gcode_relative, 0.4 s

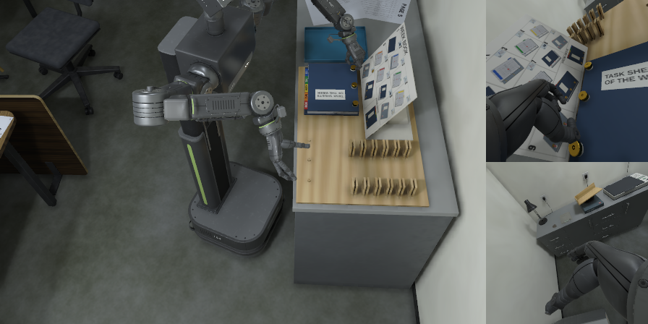R 496 -343 517, 83 20 -53, -4 -91 -41, 81, tips 13 -10 103, 18 89 104, 3 90 105, -11 90 102, -24 88 86. L 418 480 105, 2 -4 -100, -88 48 -4, 18, tips 14 -18 90, 14 -61 91, 5 -37 62, -9 -34 56, -18 -33 50. Base. Camera 765 -1049 1624, -31 48 -82, 89 44 -8

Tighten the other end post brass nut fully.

T2 G91 G1 X-7.5 Y36.0 Z-24.7 A1.5 B0.6 C14.4 S17.9
